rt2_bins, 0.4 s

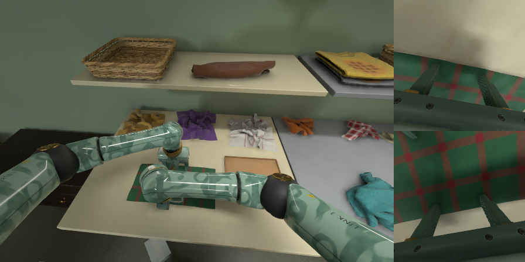R 335 125 836, 17 0 -99, 2 -100 0, 74. L 466 128 834, 1 -1 -100, 1 -100 1, 74. Base. Head 6 46. Camera 135 8 1409, 69 7 -72, 10 -99 0

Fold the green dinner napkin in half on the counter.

0 128 128 126 128 128 128 83 128 128 127 128 128 128 84 128 128 128 128 128
